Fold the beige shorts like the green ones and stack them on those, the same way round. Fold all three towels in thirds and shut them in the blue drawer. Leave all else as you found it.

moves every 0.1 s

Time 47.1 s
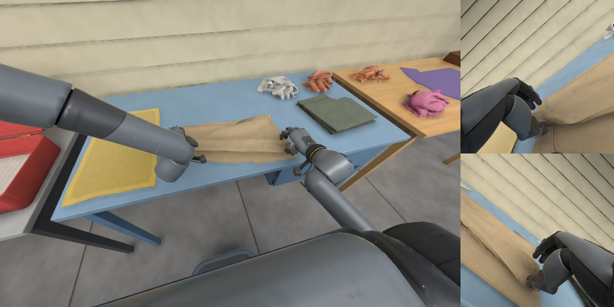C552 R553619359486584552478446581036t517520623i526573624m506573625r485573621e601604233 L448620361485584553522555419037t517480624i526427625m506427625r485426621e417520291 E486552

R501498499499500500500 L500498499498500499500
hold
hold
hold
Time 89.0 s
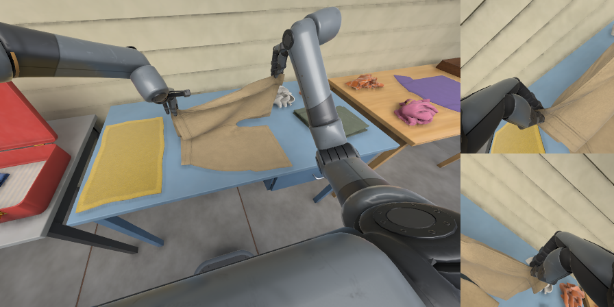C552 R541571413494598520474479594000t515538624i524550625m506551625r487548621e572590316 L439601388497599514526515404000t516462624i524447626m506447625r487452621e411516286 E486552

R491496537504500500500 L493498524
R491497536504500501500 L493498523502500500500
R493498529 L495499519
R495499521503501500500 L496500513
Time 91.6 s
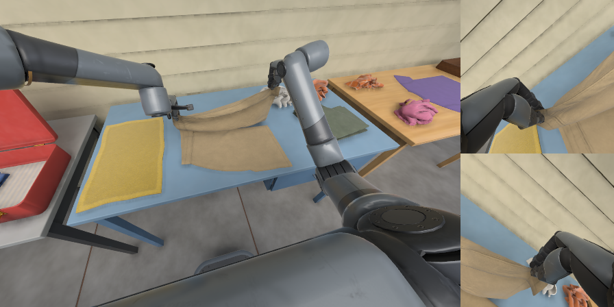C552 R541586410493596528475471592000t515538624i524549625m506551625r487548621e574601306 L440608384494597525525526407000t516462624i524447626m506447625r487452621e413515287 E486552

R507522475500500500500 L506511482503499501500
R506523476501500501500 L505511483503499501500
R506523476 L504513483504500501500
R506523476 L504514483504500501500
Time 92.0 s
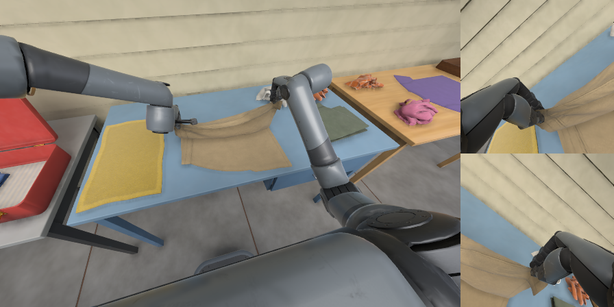C552 R544596400492595529475470592000t515538624i524549625m506551625r487548621e577610294 L442613377492595530525531408000t516462624i524447626m506447625r487452621e412515286 E486552

R506523476501500500500 L505514484504500501500
R506524476 L505514484504500501500
R506524477 L505515484504500501500
R506524477501500500500 L504515484504500501500
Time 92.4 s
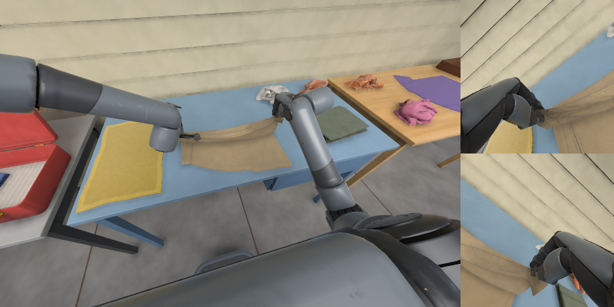C552 R546606390492595531475468592000t515538624i524549625m506551625r487548621e579616281 L444619370491593536524537410000t516462624i524447626m506447625r487452621e412519288 E486552

R506524477 L504516484504500502500
R506524478 L504516484504500501500
R506525479 L505516484504500501500
R505526479501500500500 L504515484504500501500
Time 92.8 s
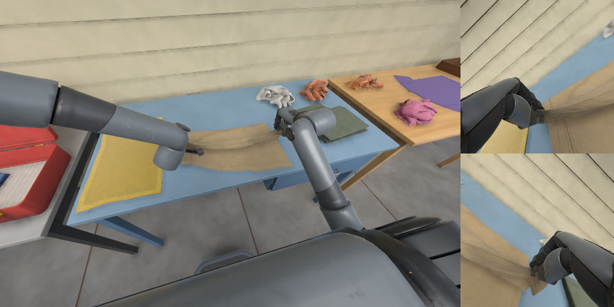C552 R549617380492595532475467591000t515538624i524549625m506551625r487548621e581620266 L446626364489590541524543413000t516462624i524447626m506447625r487452621e412523290 E486552

R505527479 L504516484504500501500e509509508
R505527480 L504517484504500501500e513512510
R505526481 L505516486504500501500
R504522485 L503513488503500501500
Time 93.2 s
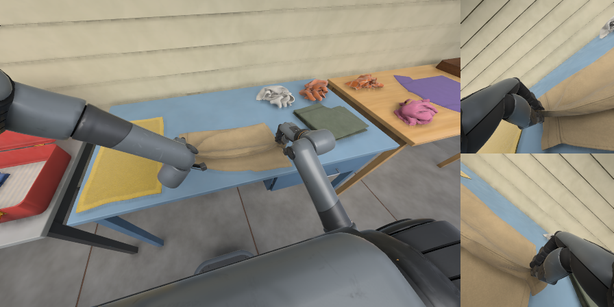C552 R551629371492594533475467591000t515538624i524549625m506551625r487548621e580621252 L448633357488588547523548415000t516462624i524447626m506447625r487452621e415528294 E486552

R502515490501500501500 L502510491502500501500
R501508494
R501502498500500500500
L500500500
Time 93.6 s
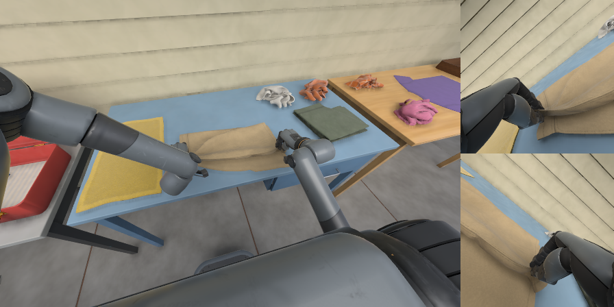C552 R552633369491594533476465591000t515538623i524549625m506551625r487548621e580621247 L449635355487587548522550416000t516462624i524447626m506447625r487452621e416531295 E486552

hold
hold
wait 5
Rt505528487i499483492
R500500499499500500500t504516493i500496498m500500498r499508501
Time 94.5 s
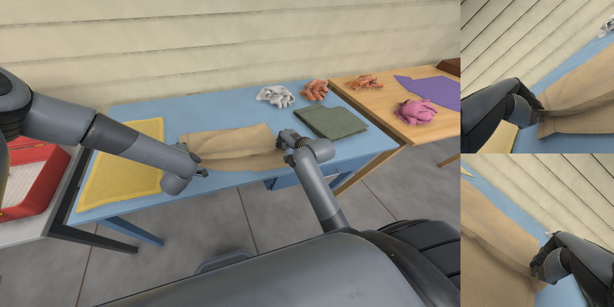C552 R552633369491594533476466591000t515538623i524550625m506551625r487548621e580621247 L449636355487587548522550416000t516462624i524447626m506447625r487452621e416531295 E486552

Rt502495499i501513501m500510500r498520502
R500500499499500500500t502481500i502523500m500522500r498523501
R500500498t502477501i502522500m500521500r498521500
R500500498499500499500t501483501i501516499m500515500r499511498
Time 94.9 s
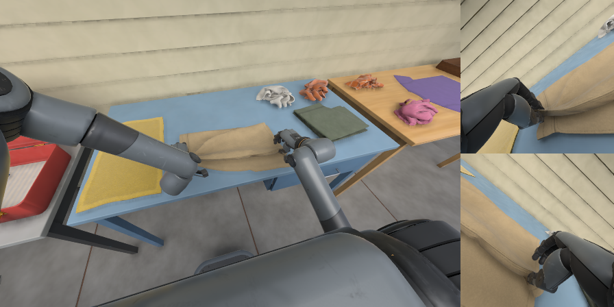C552 R552633368492595532475467591034t517521623i526571625m506572624r485573622e580621247 L449636355487587548522550416000t516462624i524447626m506447625r487452621e416531295 E486552

R501500498t500493500
R500499498499500500500t500499500i500502500r500501499
R500500499499500500500
R500500499499500500500
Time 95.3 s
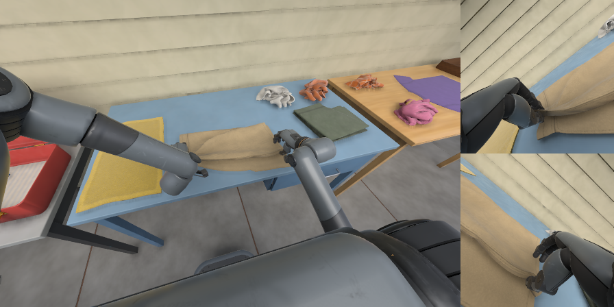C552 R552633367492595530475469592041t517518623i526575625m506575624r485575621e580621247 L449636355487587548522550416000t516462624i524447626m506447625r487452621e416531295 E486552

hold
hold
hold
R499491499497500499500t500495500i501505500m500505500r499506500
R496482498494500498500t500490500i501510500m500510500r499510500e502500515
